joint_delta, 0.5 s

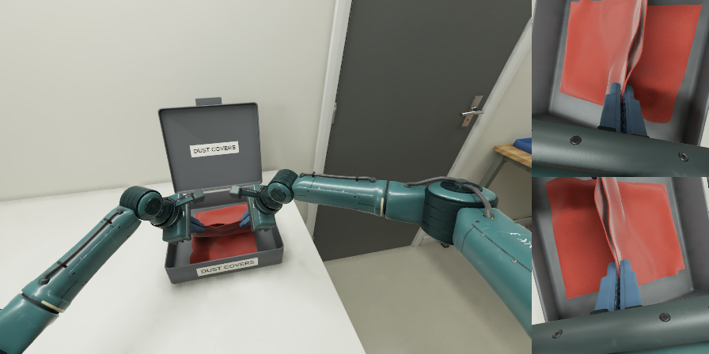R joints 74 28 -91 78 75 -44 -43, 599 -53 904, 38 43 -82, 91 1 42, 3. L joints 47 20 -46 78 51 -69 -59, 601 71 902, 38 -41 -83, -91 0 -42, 3. Torso joints 443. Base. Head -11 34. Camera 116 -17 1388, 81 -16 -57, -20 -98 0

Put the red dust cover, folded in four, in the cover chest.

R495505499509502496504498 L490504500511503496507497 E499501
